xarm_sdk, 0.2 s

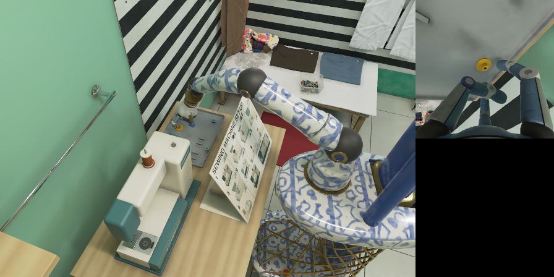R 647 -294 43, 34 -4 -94, 93 -12 34, 48, tips 0 28 103, 29 17 147, -29 17 147. Base. Camera 391 650 1102, 9 -63 -77, -99 -13 -1
arm.set_servo_cartesian([646.6, -294.2, 42.5, 160.1, -0.4, 82.5])
arm.set_gripper_position(288)
arm.move_thumb(0.0, 28.5, 102.6)
arm.move_index(29.1, 16.9, 146.9)
arm.move_middle(-29.3, 17.3, 147.2)
base.move(0.0, 0.0, 0.0)

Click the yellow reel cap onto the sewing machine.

arm.set_servo_cartesian([648.3, -295.1, 38.1, 159.7, -0.3, 82.5])
arm.move_thumb(0.0, 28.0, 102.3)
arm.move_index(29.1, 17.0, 146.8)
arm.move_middle(-29.4, 17.4, 147.1)
